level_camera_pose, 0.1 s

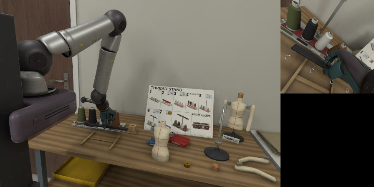R -181 443 971, 0 100 0, 24 0 97, 15, tips 15 33 124, 24 62 125, 6 62 125, -10 40 61, -21 40 55. Base. Camera 507, 1 24 97, 100 -5 0
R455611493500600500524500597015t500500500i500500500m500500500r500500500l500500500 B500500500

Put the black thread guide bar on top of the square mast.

R452596501500600500523500597000t502520493i498489496m499489495r500500498l500500498
